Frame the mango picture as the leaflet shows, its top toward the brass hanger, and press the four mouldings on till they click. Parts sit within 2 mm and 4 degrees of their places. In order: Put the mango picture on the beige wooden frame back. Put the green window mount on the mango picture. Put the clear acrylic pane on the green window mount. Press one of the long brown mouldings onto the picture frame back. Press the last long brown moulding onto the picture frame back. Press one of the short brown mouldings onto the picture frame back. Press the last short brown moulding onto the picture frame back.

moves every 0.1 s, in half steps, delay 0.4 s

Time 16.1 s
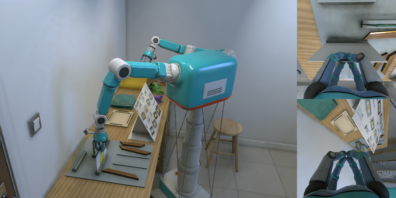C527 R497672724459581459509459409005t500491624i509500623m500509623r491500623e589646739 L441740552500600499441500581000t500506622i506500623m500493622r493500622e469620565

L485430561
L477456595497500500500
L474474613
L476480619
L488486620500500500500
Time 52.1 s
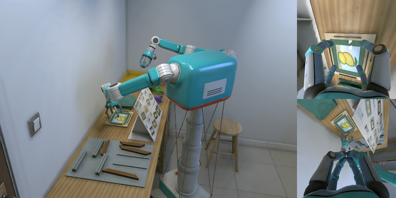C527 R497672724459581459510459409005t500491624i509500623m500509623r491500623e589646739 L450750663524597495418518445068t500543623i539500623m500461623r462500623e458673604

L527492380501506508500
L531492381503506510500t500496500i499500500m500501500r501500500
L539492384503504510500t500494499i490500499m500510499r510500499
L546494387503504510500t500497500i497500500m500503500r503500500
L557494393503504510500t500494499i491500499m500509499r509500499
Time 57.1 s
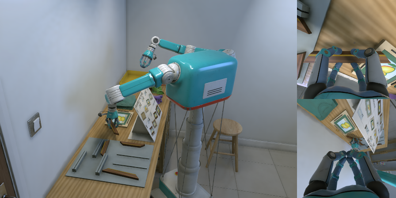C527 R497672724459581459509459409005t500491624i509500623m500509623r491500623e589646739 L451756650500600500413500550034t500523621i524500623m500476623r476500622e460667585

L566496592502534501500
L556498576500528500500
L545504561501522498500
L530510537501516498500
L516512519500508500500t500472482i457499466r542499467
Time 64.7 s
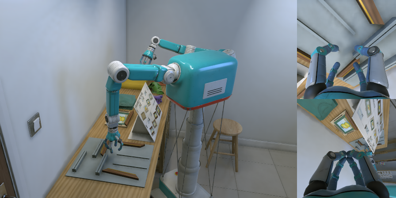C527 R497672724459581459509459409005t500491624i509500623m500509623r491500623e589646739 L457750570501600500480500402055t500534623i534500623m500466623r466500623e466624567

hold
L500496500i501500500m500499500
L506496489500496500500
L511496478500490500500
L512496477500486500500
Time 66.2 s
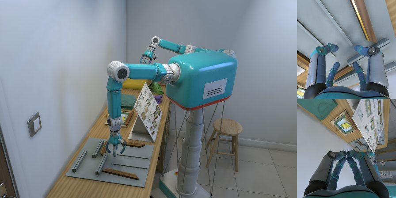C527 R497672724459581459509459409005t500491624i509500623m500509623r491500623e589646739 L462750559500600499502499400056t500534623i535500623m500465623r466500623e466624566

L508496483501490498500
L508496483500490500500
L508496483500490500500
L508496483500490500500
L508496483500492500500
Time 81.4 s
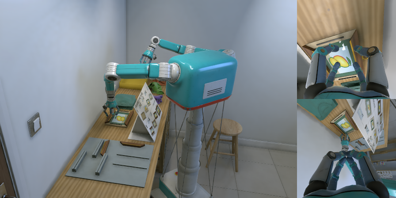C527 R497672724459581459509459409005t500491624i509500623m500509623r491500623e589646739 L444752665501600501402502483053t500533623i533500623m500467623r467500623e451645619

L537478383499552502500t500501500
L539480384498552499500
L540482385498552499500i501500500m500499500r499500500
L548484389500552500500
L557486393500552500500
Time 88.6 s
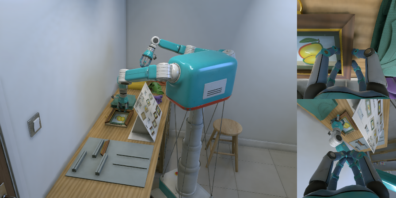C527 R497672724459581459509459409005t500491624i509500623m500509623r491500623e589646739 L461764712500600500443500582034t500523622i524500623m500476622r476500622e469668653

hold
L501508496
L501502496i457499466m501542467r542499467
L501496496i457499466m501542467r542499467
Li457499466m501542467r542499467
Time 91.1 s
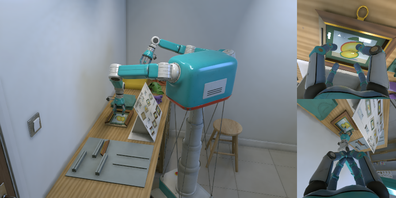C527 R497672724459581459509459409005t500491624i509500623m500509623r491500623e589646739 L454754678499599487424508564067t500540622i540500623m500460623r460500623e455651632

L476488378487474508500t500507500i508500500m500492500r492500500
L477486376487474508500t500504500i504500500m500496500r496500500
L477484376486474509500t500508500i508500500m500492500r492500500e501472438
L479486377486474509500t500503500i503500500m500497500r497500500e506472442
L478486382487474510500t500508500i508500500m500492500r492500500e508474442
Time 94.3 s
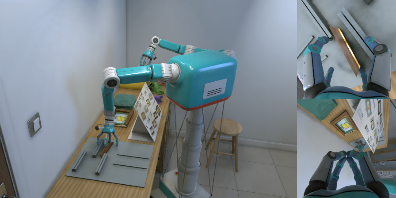C527 R497672724459581459509459409005t500491624i509500623m500509623r491500623e589646739 L446760591496590457400499509110t500562623i561500624m500439623r438500623e454643591

L498468503
L499458502503498500500t500495500i497500500m500504500r504500500
L498468499512492501500t500494500i496500500m500505500r505500500
L498482496519486504500t500491500i492500500m500509500r509500500
L498488493529478504500t500490500i489500500m500511500r512500500
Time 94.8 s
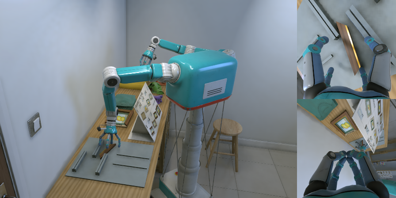C527 R497672724459581459509459409005t500491624i509500623m500509623r491500623e589646739 L448758589496590457400499509110t500562623i561500624m500439623r438500623e454640588

L498486493536474505500i489500500m500512500r512500500
L496486492538472503500t500495500i489500500m500512500r512500500
L496486492537474500500t500496500i489500500m500512500r512500500
L496488495528478499500t500495500i488500500m500511500r511500500
L498490496518484499500t500493500i490500500m500505500r505500500
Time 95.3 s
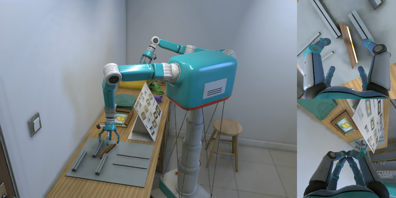C527 R497672724459581459509459409005t500491624i509500623m500509623r491500623e589646739 L447752589498597477400496493086t500550623i551500624m500450623r450500623e458631579

L498494499510492500500t500492500i495500500m500505500r505500500
L498496499504498501500t500497499i495500499m500505499r506500499
Lt500486497i478500493m500523493r524500493
Lt500495500i499500500m500501500r501500500
Lt500486497i484500495m500515495r515500495
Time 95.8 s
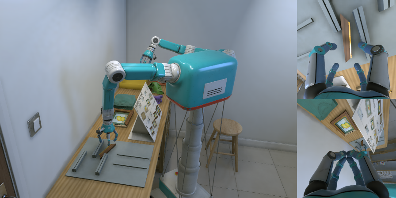C527 R497672724459581459509459409005t500491624i509500623m500509623r491500623e589646739 L446750589500600499403500475066t500542623i537500624m500463623r462500623e462627573

Lt500502501i510500502m500490503r489500503
L501500498t500505501i510500502m500490502r490500502
L501520496500496500500r487500503
L499540492500492500500t500504501i507500501
L498544493500492500500
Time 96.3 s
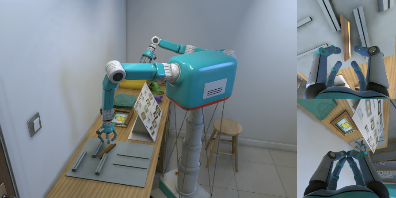C527 R497672724459581459509459409005t500491624i509500623m500509623r491500623e589646739 L446750589500600499403500475041t500530621i524500621m500476620r476500620e462627573

L498536493502494501500
L500518497502496501500
hold
hold
hold
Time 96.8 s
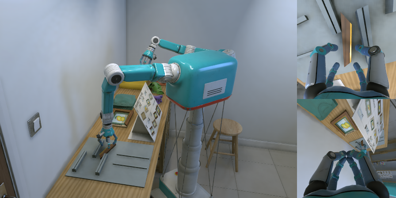C527 R497672724459581459509459409005t500491624i509500623m500509623r491500623e589646739 L446759588500600500404500471059t500537623i536500623m500464623r464500623e458635577

hold
L500512497
L498526499t500496500i496500500m500504500r504500500
L498528499t500495500i495500500m500505500r505500500
L497520500t500495500r505500500
Lt500495500i495500500m500505500r505500500
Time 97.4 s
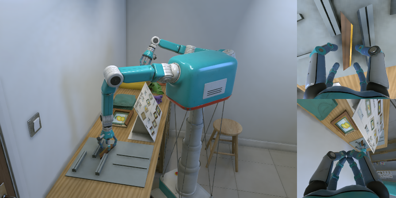C527 R497672724459581459509459409005t500491624i509500623m500509623r491500623e589646739 L445760588500600500405500469060t500537623i536500623m500464623r464500623e458637578

L498500499t500495500i495500500m500505500r505500500
Lt500495500i495500500r505500500
Lt500495500i495500500m500505500r505500500
Lt500495500i495500500m500505500r505500500
Lt500499500i501500500r503500500
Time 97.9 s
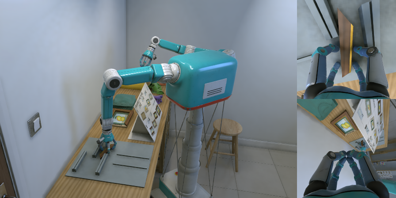C527 R497672724459581459509459409005t500491624i509500623m500509623r491500623e589646739 L445766588500600500405500469046t500529623i530500623m500470623r470500623e457641580

Lt500487494i482500492m500518492r518500492
Lt500475486i465500479m500534480r535500479
L501494498t500467478i456500466m500543466r543500465
L501480498i458500468m500541468r542500467
L500464503500502500500t500470480
L493450522500512500500
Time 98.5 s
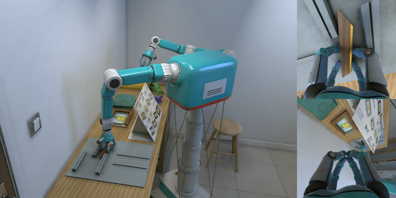C527 R497672724459581459509459409005t500491624i509500623m500509623r491500623e589646739 L445766588500600500405500469034t500523622i525500622m500475622r476500622e457641580

L485444551500524500500
L479450579500536500500
L478462601501546498500
L488476610501554498500
L503488614500556500500
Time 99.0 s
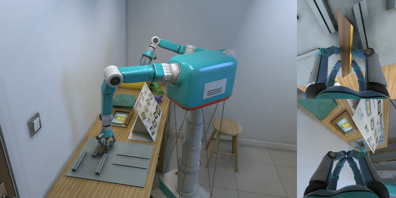C527 R497672724459581459509459409005t500491624i509500623m500509623r491500623e589646739 L443756595500600500402500482034t500522621i525500622m500475622r476500622e458634578

L514498615500556500500e479520559
L521504615500556500500
L528506613500556500500
L532508611502556501500
L531510605502554501500
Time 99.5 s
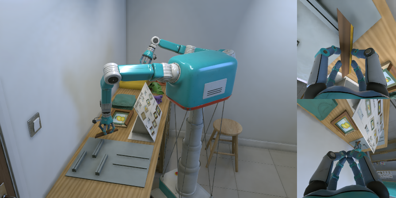C527 R497672724459581459509459409005t500491624i509500623m500509623r491500623e589646739 L442752626500600500405500532034t500522621i525500622m500475622r476500622e454636588

L531510600502550501500
L527512585500542500500
L521514563500534500500e502522558
L513516540501522498500e503518540
L507516520503510500500e503516527
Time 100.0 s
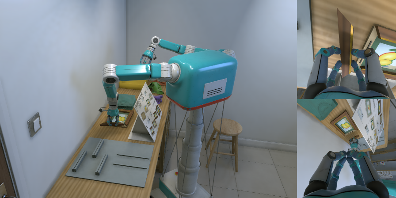C527 R497672724459581459509459409005t500491624i509500623m500509623r491500623e589646739 L450755652500600501430499571034t500522621i525500622m500475622r476500622e451644607

L504510505e502510511
L502500501e500504503
L501496498500500500500t500471481i458499468m500542467r541499467
hold
L501496498
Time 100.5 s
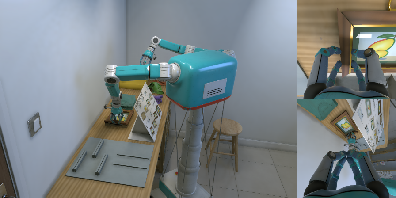C527 R497672724459581459509459409005t500491624i509500623m500509623r491500623e589646739 L453760662500600502443499582034t500522621i525500622m500475622r476500622e452649617

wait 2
L504496498497500500500
L504498498
L503504500497500500500
L503508500
L502508501
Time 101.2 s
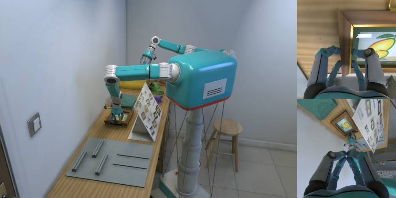C527 R497672724459581459509459409005t500491624i509500623m500509623r491500623e589646739 L453760662500600501443499582034t500522621i525500622m500475622r476500622e452649617

L500506503
L502504501
L502504501
L500506500
L501510498t500471482i458499468m501542467r541499467
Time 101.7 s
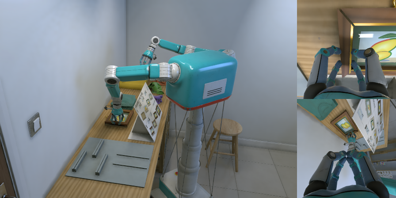C527 R497672724459581459509459409005t500491624i509500623m500509623r491500623e589646739 L454763663500600499443501582034t500522621i525500622m500475622r476500622e452651619

L501514498
L500510497i458499468m501542467r541499467
Lt500470480m500541468
L501508496
L501502496
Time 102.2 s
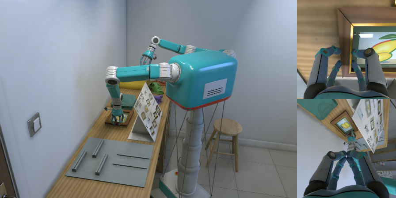C527 R497672724459581459509459409005t500491624i509500623m500509623r491500623e589646739 L454764663500600499443501582034t500522621i525500622m500475622r476500622e452653620

L501494496
hold
hold
hold
hold
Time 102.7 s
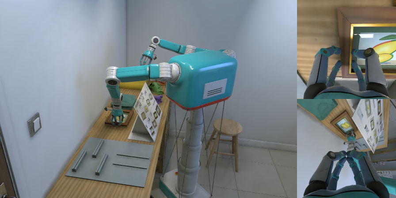C527 R497672724459581459509459409005t500491624i509500623m500509623r491500623e589646739 L454764663500600499443501582034t500522621i525500622m500475622r476500622e452653620

hold
Rt500495500i506500500m500505500r494500500 Lt500479489i469500482m500531482r531500482
Rt500496500i504500500m500504500r496500500 L501496498t500495498i492500497m500508497r508500497
Rt500489500i512500500m500512500r488500500 Lt500501500i501500500m500499500r499500500
Rt500488499i513500500m500513500r487500500 Lt500502500i502500500m500498500r497500500
Lt500503500i503500500m500497500r497500500
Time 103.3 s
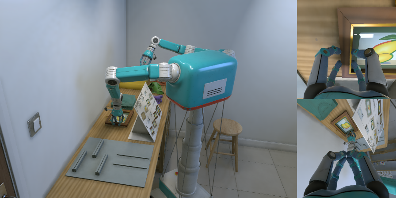C527 R497672724459581459509459409008t500489624i511500623m500511623r489500623e589646739 L454764663500600499443501582034t500523622i525500622m500475622r476500622e452653620

Lt500504500i504500500m500496500r494500500
Rt500498500 Lt500506500i506500500m500494500r493500500
Rt500496500i505500500m500505500r495500500 L501494498t500507501i505500501
Rt500492500i508500500m500509500r492500500 L501480498t500504501i503500501m500497501r497500501
Rt500496500i504500500m500505500r496500500 L500464500t500506501i505500501m500495501r495500501
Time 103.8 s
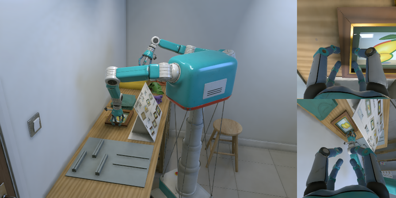C527 R497672724459581459509459409033t500476623i524500623m500523623r476500623e589646739 L454764663500600499443501582042t500527622i529500622m500471622r472500622e452652619

Rt500490500i510500500m500511500r490500500 L500448500t500508500i508500500m500492500r492500500
Rt500496500i505500500m500504500r495500500 L503438500t500504500i504500500m500496500r496500500
Rt500488500i512500500m500511500r488500500 L503438500t500510500i510500500m500490500r490500500
Rt500496500i504500500m500504500r496500500 L500440500t500504500i504500500m500496500r496500500
Rt500490500i511500500m500511500r489500500 L500440500t500511500i511500500m500489500r489500500
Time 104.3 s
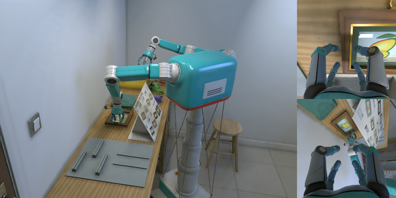C527 R497672724459581459509459409052t500467623i532500623m500533623r468500623e589646739 L454756663500600499443501582061t500538623i537500623m500463623r463500623e452648617

Rt500497500i504500500m500504500r496500500 L501440498t500503500i504500500m500496500r496500500
Rt500489500i511500500m500511500r489500500 L501440498t500510500i511500500m500489500r489500500e501460481
Rt500497500i504500500m500504500r496500500 L501442498t500503500i504500500m500496500r496500500
Rt500490500i511500500m500511500r489500500 L502452501t500511500i511500500m500489500r489500500
Rt500484500i516500500m500516500r484500500 L502466501t500516500i516500500m500483500r484500500
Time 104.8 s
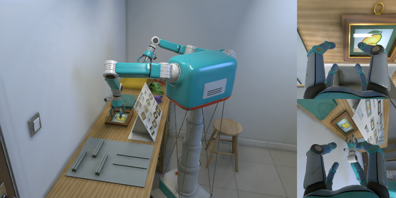C527 R497672724459581459509459409072t500457623i543500623m500543623r457500623e589646739 L454741663500600500443500582080t500547623i547500623m500454623r453500623e451638611

Rt500476500i523500500m500523500r477500500 L501480498t500519501i521500500m500479500r479500500
Rt500484501i520500500m500520500r480500500 Lt500513500
Rm500512499 Lt500508499i508500499r492500499
Rt500496499 Lt500503499
hold
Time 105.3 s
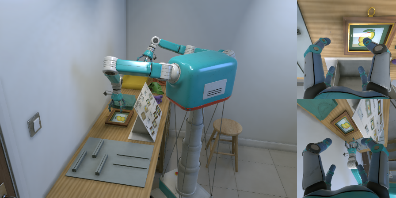C527 R497672724459581459509459409109t500438624i560500624m500560624r440500624e589646739 L454732663500600499443501582117t500565624i565500624m500435624r435500624e451632607

Rt500497499
hold
hold
hold
hold
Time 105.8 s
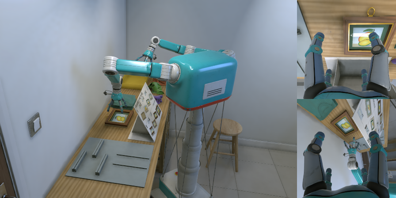C527 R497672724459581459509459409126t500427623i573500623m500572623r427500623e589646739 L454732663500600499443501582126t500573623i573500623m500427623r428500623e451631607

hold
hold
hold
hold
hold
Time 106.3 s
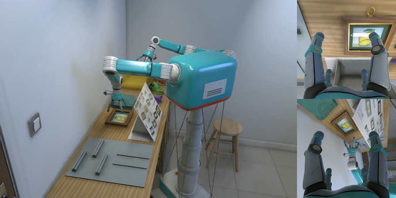C527 R497672724459581459509459409126t500427623i573500623m500572623r427500623e589646739 L454732663500600499443501582126t500573623i573500623m500427623r428500623e451632607

hold
hold
hold
hold
hold
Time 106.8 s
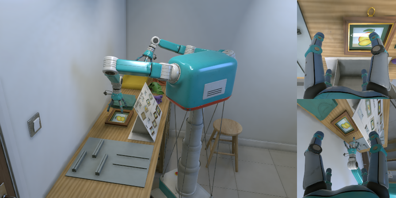C527 R497672724459581459509459409126t500427623i573500623m500572623r427500623e589646739 L454732663500600499443501582126t500573623i573500623m500427623r428500623e451632607

done
